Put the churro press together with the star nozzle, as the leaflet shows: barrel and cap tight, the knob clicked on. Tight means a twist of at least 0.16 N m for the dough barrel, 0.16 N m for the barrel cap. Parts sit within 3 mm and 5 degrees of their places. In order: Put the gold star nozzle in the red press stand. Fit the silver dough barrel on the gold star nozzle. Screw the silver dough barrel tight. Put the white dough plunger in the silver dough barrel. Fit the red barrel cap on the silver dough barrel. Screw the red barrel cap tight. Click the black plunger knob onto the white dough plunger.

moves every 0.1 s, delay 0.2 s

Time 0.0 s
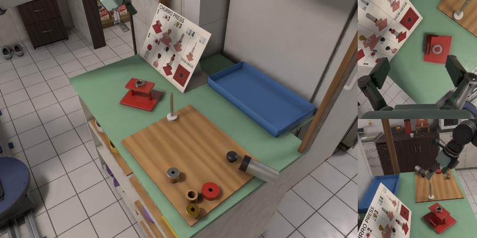C545 R458615505550586508481520404096e405572497

hold
B500498500
B500493500
B500487500
B500480500
B499473500
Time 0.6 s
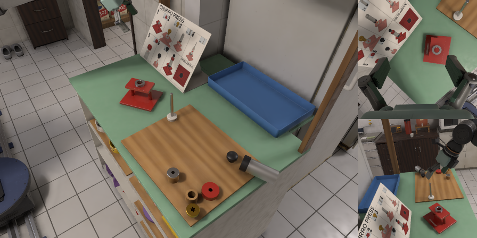C545 R459615503550586508481520404096e407572495

B499466500
B500460499
B500455499
B499450499
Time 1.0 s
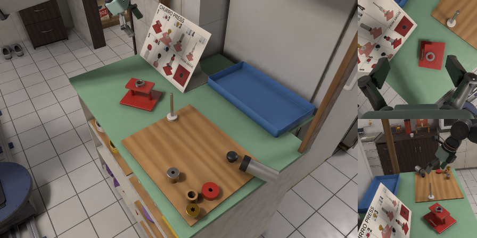C545 R466615494550586508481520404096e412572487

B499445500
B500440500
B500436500
B499433499
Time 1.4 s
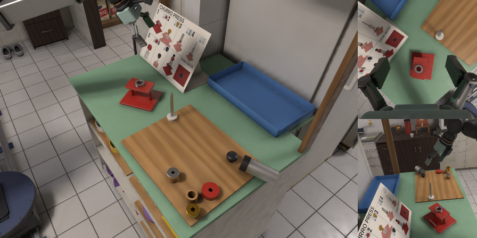C545 R481615473550586508481520404096e429572464

B499431499
B499429499
B499427499
B500426499
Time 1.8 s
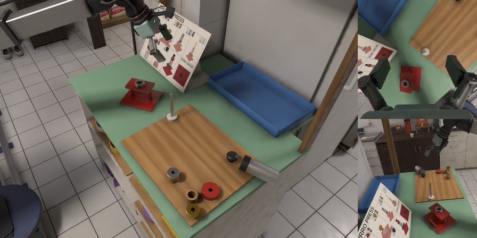C545 R498615448550586508480520404096e446572440

B500426500
B499427500
B499428499
B500430499
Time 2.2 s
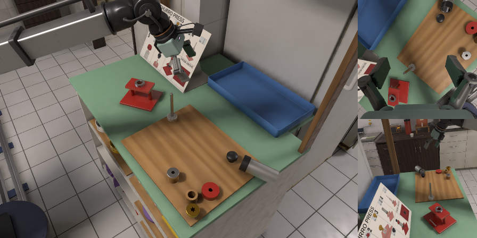C545 R517615422550586508480520404096e465572413

B500432500
B500435500
B500438499
B499442499
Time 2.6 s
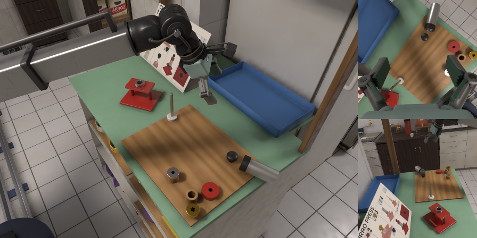C545 R534615398550586508480520404096e482572389

B499447499
B500453500
B500458500
B500463500
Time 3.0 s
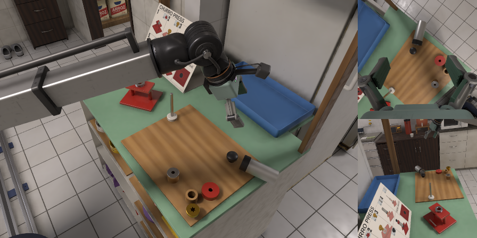C545 R548615378550586508480520404096e496572370

B500469499
B500482500
hold
hold
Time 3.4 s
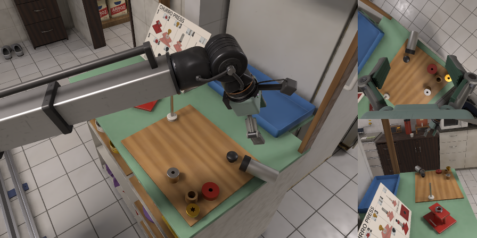C545 R556615367550586508480520404096e503572359

hold
hold
hold
hold
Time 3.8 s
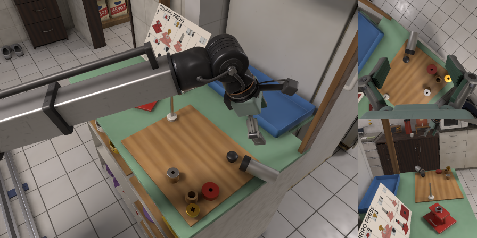C545 R555615368550586508480520404096e503572360

hold
R498502499500502500472
R495506498499504500500
R489515496497508500500
R483526493496513500500
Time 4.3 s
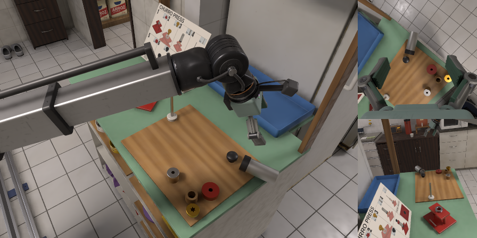C545 R555615368550586507478520404094e502573360

R475537490495518500500
R469545487494522499500
R465551486493525499500
R464553486492526500500
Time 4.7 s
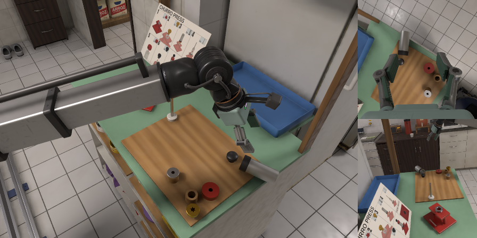C545 R547627364550586492460515410068e495583364

R464554485492527500500
R464554486492527500500
R463553486492527500500
R463553486492526500500
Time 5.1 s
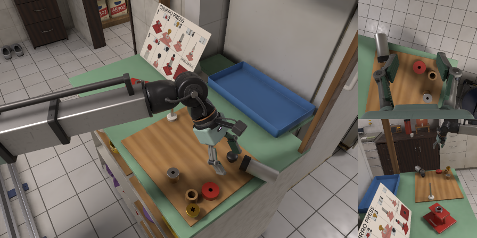C545 R534646359544584469433508426068e485601371

R463552486492526500500
R465551486492525500500
R471545489493522500500
R478538492495517500500
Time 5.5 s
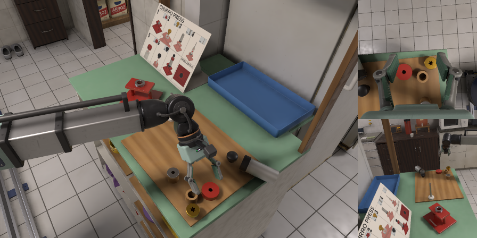C545 R521665354531580448413502450068e480619376

R487528495497510500500
R493520498
R497511500
hold
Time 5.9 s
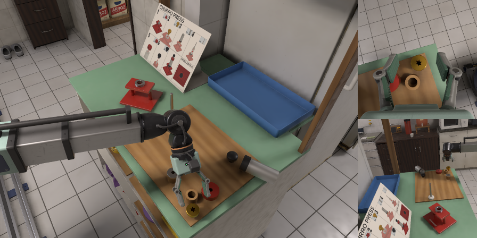C545 R516675352523577440407500464068e479629378

hold
hold
R501504500
R501509500
R501517500
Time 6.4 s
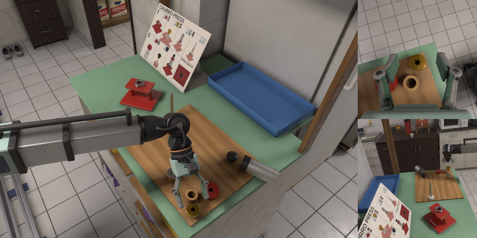C545 R515677352523577440407500464068e478631378

R501523500
R501526499
R500525499
R500519500
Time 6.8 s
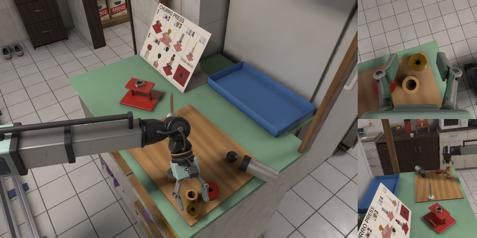C545 R515684352523577440407500464068e479638378

R500513500
R500507500
R500503500
hold
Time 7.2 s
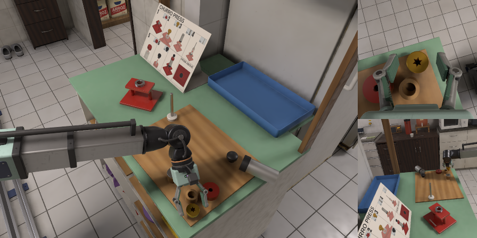C545 R516690352523577440407500464068e479642378

R500500500501500500460
R500500500501500500460
R500500500500500500460
hold
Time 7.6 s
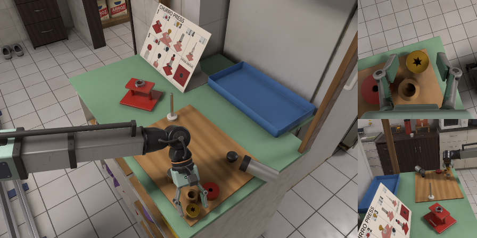C545 R516691352523577441407500464068e479642378

R500500500500500500474
hold
hold
hold
hold
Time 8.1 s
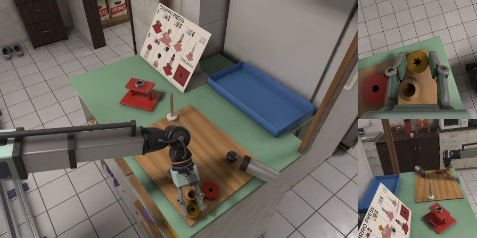C545 R515691352523577441407500464041e479642378

hold
R500494500
R500487500
R499473502
R497462505
R493454515500499500500
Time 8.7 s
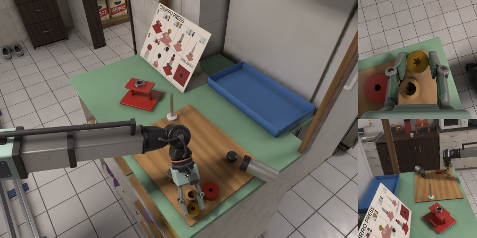C545 R516687352523577441407500464041e479639378

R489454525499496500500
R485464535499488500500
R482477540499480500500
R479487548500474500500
